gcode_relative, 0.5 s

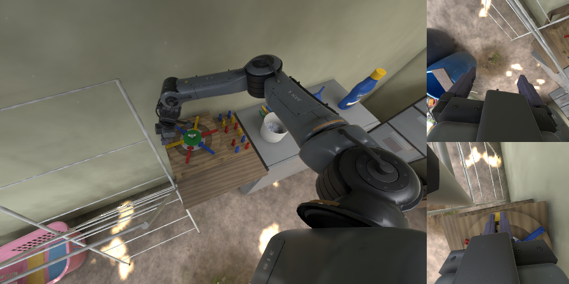R 592 -222 164, 19 28 -94, 83 -56 0, 11. L 320 250 555, 0 0 -100, 0 -100 0, 94. Base. Head -55 62. Camera 197 -53 834, 27 -39 -88, -82 -58 0

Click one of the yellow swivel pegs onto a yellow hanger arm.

T1 G91 G1 X-0.2 Y0.4 Z-3.1 A0.0 B0.0 C0.0 S30.2
